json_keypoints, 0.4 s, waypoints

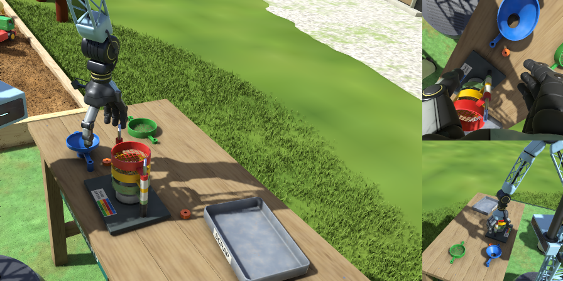R 235 447 934, 0 0 -100, -20 98 0, 125, tips 0 -75 176, 30 73 178, 0 73 178, -30 73 178. Base. Camera 1096 -392 1652, -41 75 -52, 83 54 12
{"arm": {"points": [235.1, 447.3, 1054.4, 249.8, 375.9, 934.5, 220.7, 518.2, 934.2], "thumb": [0.0, -75.1, 175.9], "index": [30.3, 72.9, 178.1], "middle": [0.0, 73.5, 177.6], "ring": [-30.3, 72.8, 178.4]}, "base": [0.0, 0.0, 0.000]}

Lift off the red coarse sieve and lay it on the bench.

{"arm": {"points": [373.1, 411.5, 1133.7, 387.9, 339.8, 1014.1, 359.0, 482.2, 1013.4], "thumb": [0.0, -75.2, 175.9], "index": [30.3, 73.5, 178.1], "ring": [-30.3, 72.7, 178.3]}}
